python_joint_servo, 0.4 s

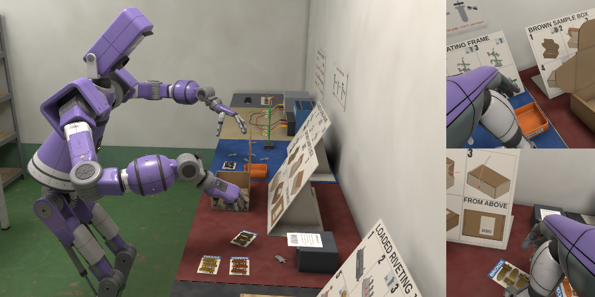R joints 58 57 -29 91 62 -53 37, 595 -315 941, 13 41 -90, 98 -20 4, 44, tips 15 7 120, 15 87 121, 6 43 74, -10 41 66. L joints 69 74 -45 105 82 -42 26, 544 286 1009, 12 -40 -91, -98 9 -17, 96, tips 15 12 123, 21 -106 124, 4 -106 125, -13 -107 122. Torso joints 447. Base. Camera 685 -1590 1586, -9 94 -33, 100 9 0
right.servo_j([1.016, 0.987, -0.511, 1.593, 1.087, -0.927, 0.645])
right.gripper.move(0.044)
right.move_thumb(0.015, 0.007, 0.120)
right.move_index(0.015, 0.087, 0.121)
right.move_middle(0.006, 0.043, 0.074)
right.move_ring(-0.010, 0.041, 0.066)
left.servo_j([1.200, 1.297, -0.789, 1.835, 1.435, -0.730, 0.446])
left.gripper.move(0.096)
left.move_thumb(0.015, 0.012, 0.123)
left.move_index(0.021, -0.106, 0.124)
left.move_middle(0.004, -0.106, 0.125)
left.move_ring(-0.013, -0.107, 0.122)
torso.move(0.447)
base.move(0.000, 0.000, 0.000)

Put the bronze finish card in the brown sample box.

right.servo_j([1.035, 0.876, -0.545, 1.420, 0.918, -0.933, 0.799])
right.move_middle(0.006, 0.044, 0.073)
right.move_ring(-0.010, 0.040, 0.065)
left.servo_j([1.212, 1.254, -0.793, 1.840, 1.388, -0.744, 0.498])
